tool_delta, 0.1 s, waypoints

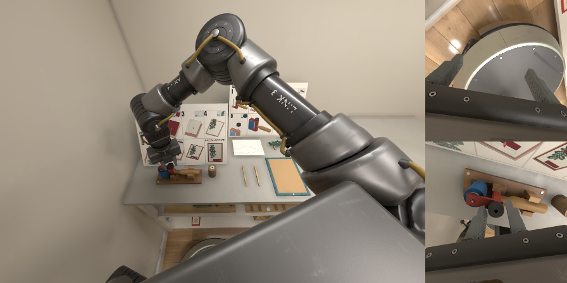R -179 514 322, 0 100 0, 88 0 47, 34. L -256 1068 -112, 17 97 19, 70 -26 67, 110. Head -22 49. Camera 1446, 0 75 66, 100 0 0

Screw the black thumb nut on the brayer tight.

R500500500500499392500 L500501500500500500500 E502501
